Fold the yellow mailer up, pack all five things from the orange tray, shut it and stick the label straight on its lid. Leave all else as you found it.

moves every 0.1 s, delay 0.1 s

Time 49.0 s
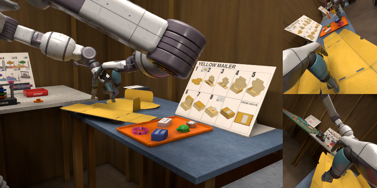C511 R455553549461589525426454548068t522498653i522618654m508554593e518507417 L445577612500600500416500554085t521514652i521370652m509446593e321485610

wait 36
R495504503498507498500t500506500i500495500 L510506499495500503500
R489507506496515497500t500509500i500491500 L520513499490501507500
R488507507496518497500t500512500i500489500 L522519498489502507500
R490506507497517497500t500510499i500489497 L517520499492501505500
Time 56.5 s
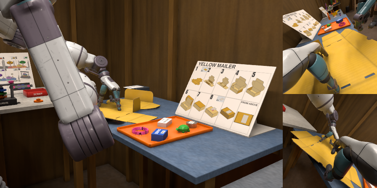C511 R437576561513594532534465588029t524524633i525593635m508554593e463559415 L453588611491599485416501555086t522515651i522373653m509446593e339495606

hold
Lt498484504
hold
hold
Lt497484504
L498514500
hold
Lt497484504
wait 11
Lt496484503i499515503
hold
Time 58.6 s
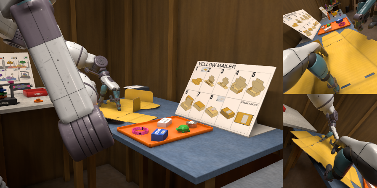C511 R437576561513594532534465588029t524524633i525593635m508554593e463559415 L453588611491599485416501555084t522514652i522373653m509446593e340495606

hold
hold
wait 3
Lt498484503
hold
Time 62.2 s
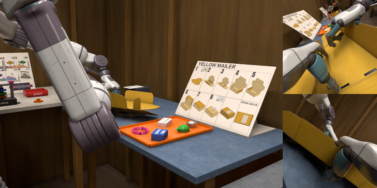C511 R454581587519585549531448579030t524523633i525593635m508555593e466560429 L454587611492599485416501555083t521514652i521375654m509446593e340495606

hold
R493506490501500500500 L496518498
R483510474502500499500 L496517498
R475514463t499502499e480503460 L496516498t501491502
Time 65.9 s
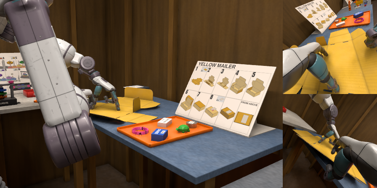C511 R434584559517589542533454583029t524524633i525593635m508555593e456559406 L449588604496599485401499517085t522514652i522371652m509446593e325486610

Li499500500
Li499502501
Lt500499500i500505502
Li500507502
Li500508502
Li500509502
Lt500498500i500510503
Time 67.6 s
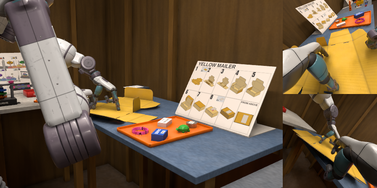C511 R434584559517589542533455583029t524524633i525593635m508555593e456559406 L450588604497599486401499516079t522510652i522375654m509446593e325486610

R504504507505500498500 L496516500500500504500
R507507513511500496500 L495517500500500501500
R508506514512500495500
R508500513511500495500
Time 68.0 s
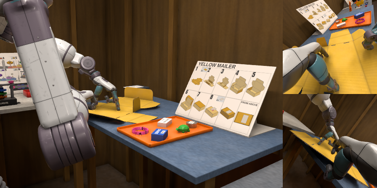C511 R437586563520584551531445578029t524524633i525593635m508555593e453560405 L450588604498599486401500516080t522512652i522377654m509446593e324487610

R508490512510500496500e492502498 L494518500
R507481511509499497500 Lt501497500
R509478513
R510481516
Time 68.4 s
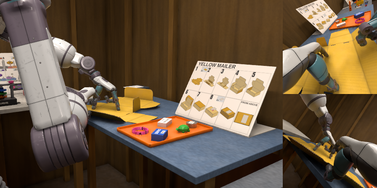C511 R440580568524575562527434570030t524523633i525593635m508555593e450561404 L450588604498599486401500516080t522511651i522376654m509446593e325487610

R512485520499500500500 Lt501496501
R515489523497500501500
R517494526495501502500
R517498527495500502500e522498531
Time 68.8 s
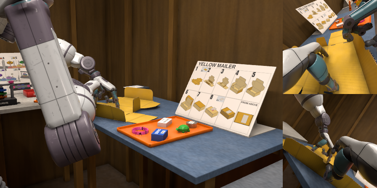C511 R446573577523577559528436572031t525522634i525593635m508555593e457561415 L450588604498599486401500517079t522511651i522376654m509446593e325486610

R511500518t499502499e516497520
Lt501497501
Rt499502499
Rt499502499
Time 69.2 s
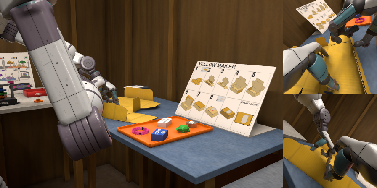C511 R448573581522579558528438573030t525523633i525593635m508555593e461561420 L450588604498599486401500517079t522511652i522376654m509446593e325486610

Lt501498500
R502502503
hold
hold
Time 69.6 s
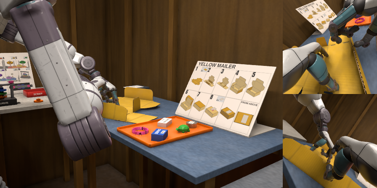C511 R448573581522579558528438573029t525524633i525593635m508555593e461561420 L450588604498599486401500517079t522511651i522376654m509446593e325486610

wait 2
R508505511497501501500
R513510519494501502500t498501499
R515514522491500503500 Li501512503
R513518519489500504500
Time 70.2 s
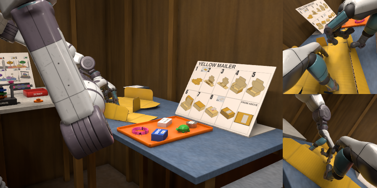C511 R451575584522581555530441575029t524524633i525593635m508555593e463561424 L450588604498599486401500517079t522511651i522376654m509446593e325486610

R511519515488500505500e519492526
R508516510489500505500t499500501e518492521
R504497498493500503500
R500480484t499499503
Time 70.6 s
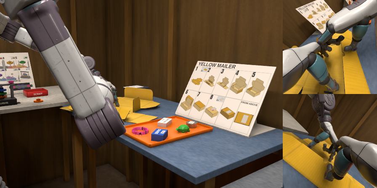C511 R454580588516590541533456584028t524526631i525593635m508555593e471557434 L450588604497599486401500516079t522510651i522376654m509446593e325487610

R497472471t499498502
R496475464499499500500t498497504i499501502e515490473
R498486475495493501500t497493510i498504507e527482484
R502495491491488503500t495491514i497506512e537475499
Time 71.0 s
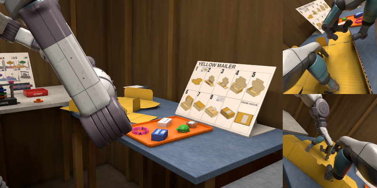C511 R452569576515591539532458585031t522523635i524593636m508555593e478553426 L450588604497599486401500516079t522511651i522376654m509446593e325487610

R504499500490485503500t499492514i498510517e541471508 Li500512502
R503501500490484503500t503493510i499507512
R502500497490484503500t504490506i500510506
R502499496490485502500t503489503i500510501
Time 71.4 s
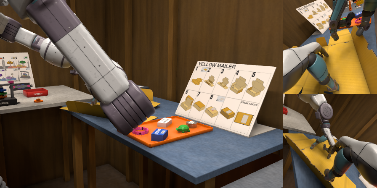C511 R452568574506595530516469594046t520513651i521604653m508555593e490544428 L450588604498599486401500516079t522511651i522376654m509446593e324486610

R502499496491485502500t502489501i500513500
R501498496493484502500t501491500
R502497495494484501500t498495499i500504500
R501498494495484501500
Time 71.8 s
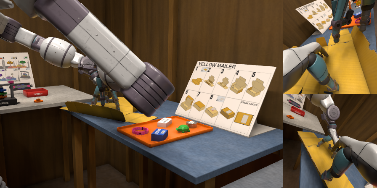C511 R452567571499598520495480598065t524500654i522617654m508555593e503532432 L450588604498599486401500517079t522511651i522376654m509446593e324486610

R501497493497485501500t498499500
R502497492498485501500
R501496491499484501500
R501496490501484501500
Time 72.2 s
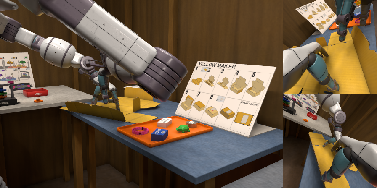C511 R452565567496599515473485595068t522498653i521618655m508555593e511523432 L450588604498599486401500517079t522511651i522376654m509446593e324487610

R502496489502485502500
R503495488503485503500
R504494488504484504500
R504495488505484504500
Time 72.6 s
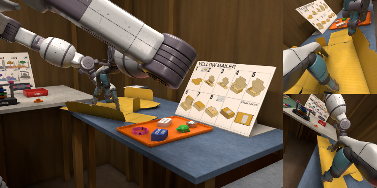C511 R452562562490598518450480584068t521498653i521618655m508555593e517511427 L450588604498599486401500517079t522511651i522376654m509446593e324487610

R505494487506485505500 Lt500498500
R506493487506485507500
R507493486506485508500
R507493486506485508500 Li501512503
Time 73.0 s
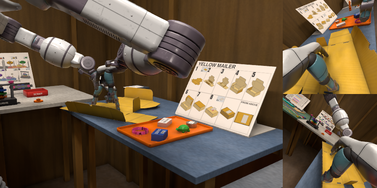C511 R453558556480595523436470571068t521498653i521618655m508555593e519506422 L450588604498599486401500517080t522511651i522376654m509446593e324487610

R508494486506484508500
R508494488506485509500
R505497493504491506500
R502500499501497503500
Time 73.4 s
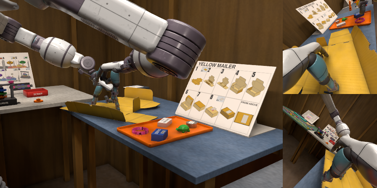C511 R455554550464590526427455551068t521498653i521618655m508555593e518507417 L450588604498599486401500516080t522511651i522376654m509446593e324486610

hold
hold
R501502501 Li500512502
hold
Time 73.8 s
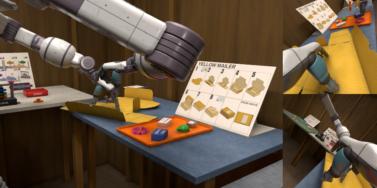C511 R456554550461588526427453549068t521498653i521618655m508555593e518508417 L450588604498599486401500516080t522511651i522376654m509446593e324486610

R501502501
R500502501
hold
hold
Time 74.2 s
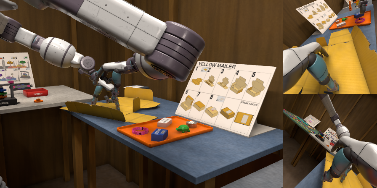C511 R455554549461588526427453549068t521498653i521618655m508555593e518508416 L450588604498599486401500516080t522511651i522376654m509446593e324486610

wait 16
Lt501497500
hold
hold
hold
hold
hold
hold
hold
R502517503e498504503
R502532504500499500500e495511505
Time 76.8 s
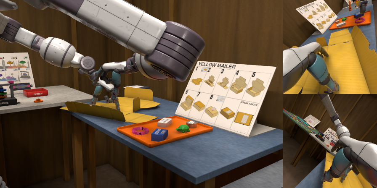C511 R456556549461588526426453549068t521498653i521618655m508555593e517508417 L450588604498599486401500517080t522511651i522376654m509446593e324486610

R501538504 Lt502498501
R501537503 Li500512503
R501537502
R503533503 L494517500499500502500
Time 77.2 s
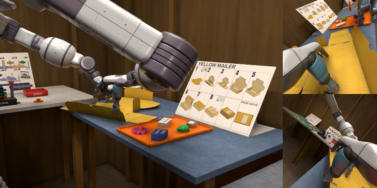C511 R456570550460588526426453548068t521498653i521618655m508555593e514514418 L450588604498599486401500517080t522512651i522376654m509446593e324487610

R510514514
R518493526e503500523 L495518499
R518486534e505498529
R513490534
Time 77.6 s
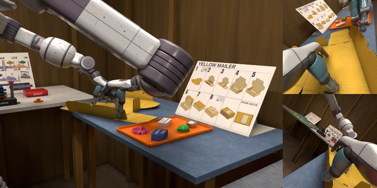C511 R461572559460588526426453548069t522497653i521618655m508555593e513518426 L450588604498599486401500517079t523511651i522377655m509446593e324486610

R501492531 Li499510502
R491491528t498501500
R480494524t498502500
R474497520t498503500 Li500509501
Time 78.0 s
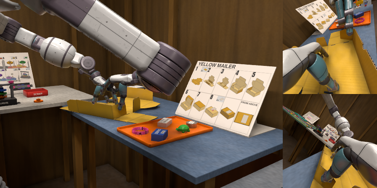C511 R459569569460588526426453548070t522496653i521618655m508555593e512520435 L450588604498599486401500517079t522511651i521377655m509446593e324487610

R470502513e496505514
R470505508t499504500e496505510
R473509500e496506503 Lt502498500i500510502
R479509496
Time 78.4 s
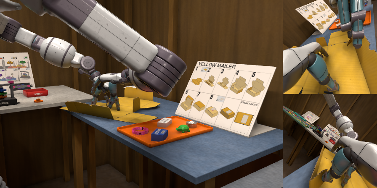C511 R445570573461589525426453548068t520498653i521618655m508555593e510523441 L450588604498599486401500517080t523511651i522376654m509446593e325487610

R496498498 Li500512503
R514484501
R525472494t501500501 Lt503498501
R529468484499499500500t501504500i500498500
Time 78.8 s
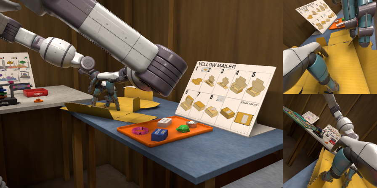C511 R448564571461588526426453548067t520499653i521618655m508555593e513520439 L450588604498599486401500517080t523511651i522376654m509446593e324487610

R536478480497499497500t501507500i500494500e516474480
R541493481496500495500t501510500i500491500e515474483
R545503485495500493500t501509500i500490500
R545507489494500493500t501509495i500489496
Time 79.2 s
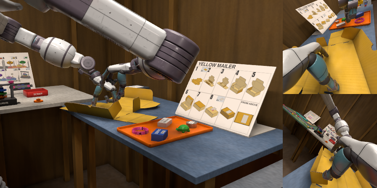C511 R465558562468592522423461550053t521508653i522609655m508555593e519510431 L450588604498599486401500517079t523511651i522376654m509446593e324487610

R546511495494500493500t502511488i501489491
R546516500494500492500t502510485i502490485
R546519503494500492500t501506488
R546520503494500492500t501504490i501497492e504493512
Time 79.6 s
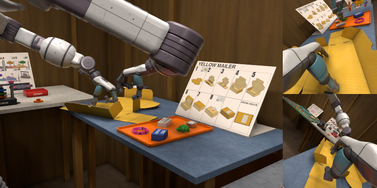C511 R483563560476596516419472552034t524521641i523596643m508555593e520507431 L450588604498599486401500517079t523511651i522376654m509446593e324487610

R546520503494500492500t500502494i501498494e504493513 Lt503498500
R543522503495500492500i501498496e502496513
R529533502496500494500t501501499e498505512
R514541502e494512509
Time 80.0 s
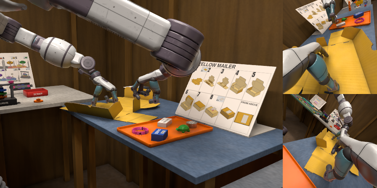C511 R503574560487599508417485554030t524523633i525593635m508555593e521505437 L450588604498599486401500517080t523511651i522376654m509446593e324487610

R504530502t501500500
R502511502t499500500
hold
hold
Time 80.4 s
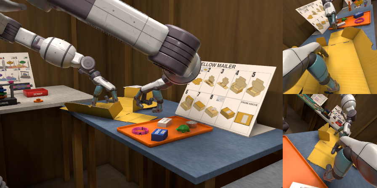C511 R504582560488599508417486554029t524524633i525593635m508555593e520508439 L450588604498599486401500517080t523511651i522376654m509446593e324487610

hold
hold
R500502503
hold
hold
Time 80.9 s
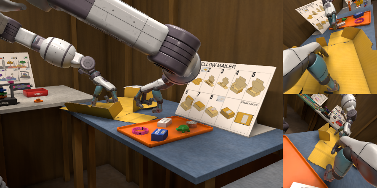C511 R504582560488599508417486554029t524524633i525593635m508555593e520508439 L450588604498599486401500517080t523511651i522376654m509446593e324487610

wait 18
Li501512502
hold
hold
hold
hold
Li500512503
hold
hold
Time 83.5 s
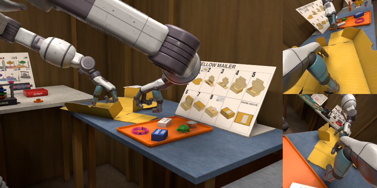C511 R504582560488599508417486554029t524524633i525593635m508555593e520508439 L450588604498599486401500517080t523511651i522376654m509446593e324487610

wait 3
Li500511502
hold
hold
Li499511502
hold
hold
R501515501
R502527500
R502527500500499500500 Li500512502
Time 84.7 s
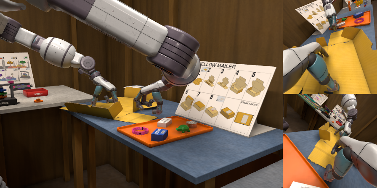C511 R503586560488599507417486554029t524524633i525593635m508555593e519509439 L450588604498599486402500517080t523511651i522376654m509446593e324487610

R502517501
R501514500
R501515500
R501515500500500502500
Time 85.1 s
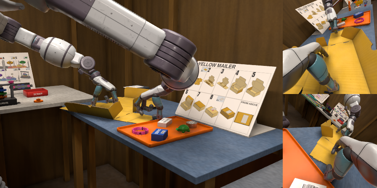C511 R504590560491599507416489554029t524524633i525593635m508555593e518511441 L450588604497599487401500517079t522511651i521376654m509446593e325487610

hold
hold
Rt500499500 Li501512503
hold
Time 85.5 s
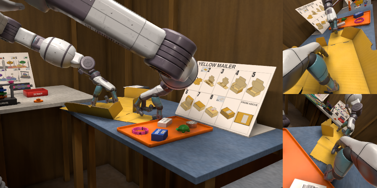C511 R504590560493600506416491554029t524524633i525593635m508555593e518511441 L450588604497599487401500517079t522511651i521376654m509446593e325487610

R501512500
R500507501
R499503502
R497503503
R496502504503500506500
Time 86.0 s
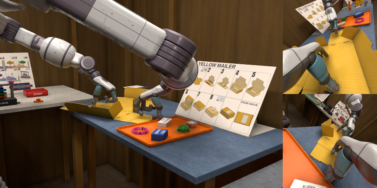C511 R504590560491599506416489554030t524523633i525593635m508555593e518512441 L450588604498599486401500517079t523511651i522376654m509446593e324487610

R498500502506500510500
R502496500508500514500t501500501e495508494
R504494499509500516500
R503494500510500516500
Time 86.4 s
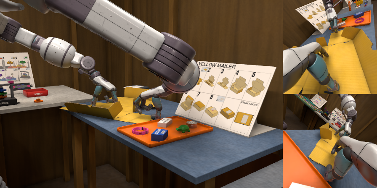C511 R502587561477596514419473552030t524524634i525593635m508555593e516515439 L450588604498599486401500517079t523511651i522376654m509446593e324487610

R501494500510500516500 L495518499
R500493501509500514500
R498492503507500511500t500500499
R497492504504500507500
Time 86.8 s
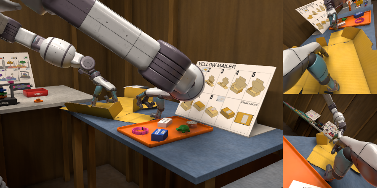C511 R502583561458587527427450546030t525523634i525593635m508555593e512520438 L450588604498599486401500517079t523511651i522377655m509446593e324487610

R495491504501500504500
R494489506500500501500
R491488508499500499500e505493499
R488488509498500498500
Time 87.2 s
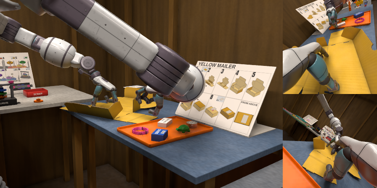C511 R499578563455584529429446545030t525524633i525593635m508555593e512520438 L450588604498599486401500517079t524511651i522377655m509446593e324487610

R484489512498500498500
R480491514498500497500
R479495515498500497500
R485496511498500497500t499498504i499502504
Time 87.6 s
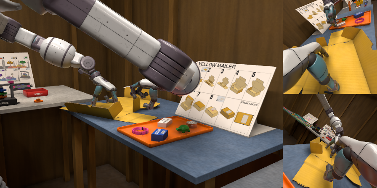C511 R491573568459587527427451547030t525524633i525593635m508555593e514518439 L450588604498599486401500517079t524511651i522377655m509446593e324487610

R501489498t497494510i498505509
R515480487t495492515i497505513e510484485
R519480484t498491515i498506515
R516487487t501491510i499511510
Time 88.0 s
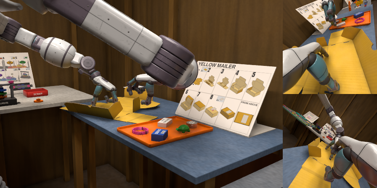C511 R492567567461588526425453548038t522518643i523598644m508555593e516514437 L450588605498599486401500517079t524511651i522377655m509446593e324487610

R515499489t502491505
R516507491t502488502i500512501
R515515493t502489501i500511501
R513517495t501491500 Li499511502
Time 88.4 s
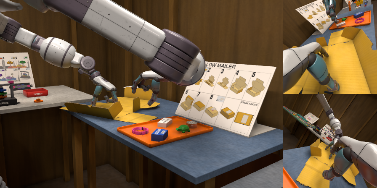C511 R499565560460588526426453547059t523504653i521612654m508555593e517512432 L450588604498599486401500517079t524511651i522377655m509446593e324487610

R507513497499500500500t498496500
Rt497498500
hold
hold
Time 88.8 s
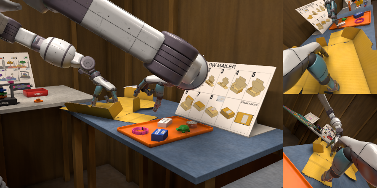C511 R501569559460588525426453548069t521497654i521618655m508555593e517513432 L450588604498599486402500517079t524511651i522377654m509446593e324487610

R501502502
hold
Li500511502
hold
R502505504498500498500t500502500i500498500
R505512509496500494500t500506500i500495500
R508517512494500491500t500509500i500492500
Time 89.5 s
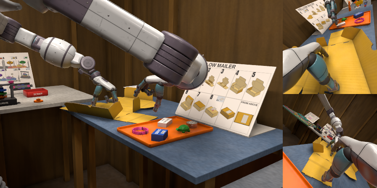C511 R502570560463590524425456548067t521499654i521617655m508555593e517513434 L450588604498599486401500517079t523511651i522377654m509446593e324487610

R509518513494500490500t500510500i500490500e504493517
R509518513493500490500t500509499i500490498
R509518513493500490500t500509495i500491494
R508519512494500490500t501510488i501491488
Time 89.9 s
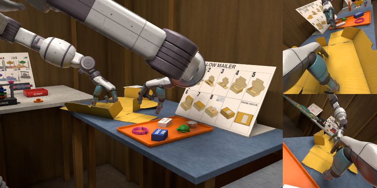C511 R506577564474595516420469551051t522509653i521606655m508555593e518511440 L450588604498599486401500517080t524511651i522377654m509446593e324487610

R509518512494501490500t502510483i502491484
R507514510495501492500t502507487i501497492
R504507506t501504490i501497492
Ri501498496
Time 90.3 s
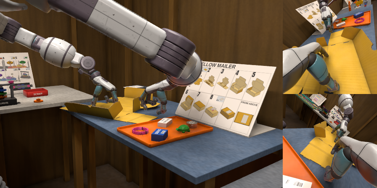C511 R509584568487599508417485553033t524522638i524594639m508555593e518510448 L450588604498599486401500517079t524511651i522377654m509446593e324487610

hold
Rt501500500
hold
Rt500501500
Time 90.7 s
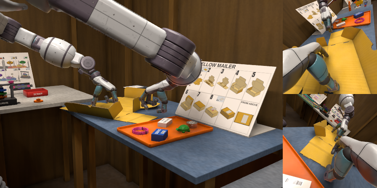C511 R509584568488599508417486554030t524523633i524592635m508555593e518510448 L450588604498599486401500517079t524511651i522377654m509446593e324487610

hold
hold
hold
Rt500499500
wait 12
Lt502498500
hold
R501505501
R502512501
R502518501
